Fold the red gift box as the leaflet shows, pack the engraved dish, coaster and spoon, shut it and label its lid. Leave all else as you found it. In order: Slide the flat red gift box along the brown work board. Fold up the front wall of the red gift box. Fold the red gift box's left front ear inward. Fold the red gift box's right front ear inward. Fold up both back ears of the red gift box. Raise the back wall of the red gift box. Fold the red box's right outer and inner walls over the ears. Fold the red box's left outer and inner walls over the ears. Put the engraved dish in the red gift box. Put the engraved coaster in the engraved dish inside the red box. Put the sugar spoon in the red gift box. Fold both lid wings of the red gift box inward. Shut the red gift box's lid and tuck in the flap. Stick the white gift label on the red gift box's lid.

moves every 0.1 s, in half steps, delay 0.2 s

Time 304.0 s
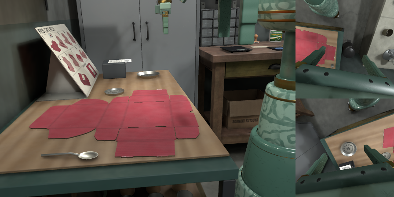C519 R521521557500600500496500400110e587449581 L535510356500600500497500400110e600446325

hold
R500502500 L500502500
R500508500e500508500 L500506500e498502499
R502514499e501516502 L502514499e497506497
R502522499e501522502 L502522499e497512497
R500528500e501530502 L500528500e497520497
R500536500e500536500 L500534500e497528497
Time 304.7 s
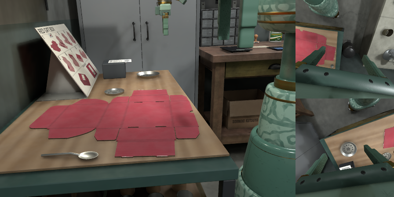C519 R522523557500600500496500400110e587452581 L535512356500600500497500400110e599447324

R500542500e500542500 L502544499e498534499
R501548502e500544500 L500548500e496536499
R502550501e500544500 L500548500e496538499
R500546500e498542501 L500544500e498538499
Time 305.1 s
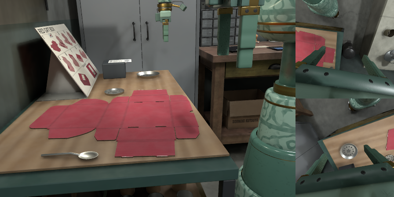C519 R521532557500600500496500400110e587461581 L535521356500600500497500400110e599454324

R500540500e499540502 L500542500e498536499
R500538500e499540502 L502540499e498536499
R500538500e499540502 L502540499e498536499
R500542500e499542502 L500542500e498536499
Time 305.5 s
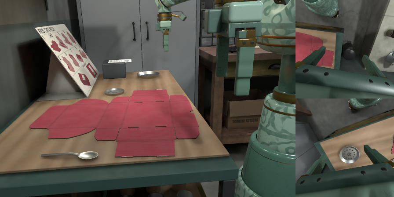C519 R522542557500600500496500400110e586470581 L535531356500600500497500400110e598462323

R502544499e499542502 L500542500e496536499
R502540499e499542502 L500540500e497536497
R500540500e499542502 L500540500e497536497
R500544500e498544501 L501544502e496538499
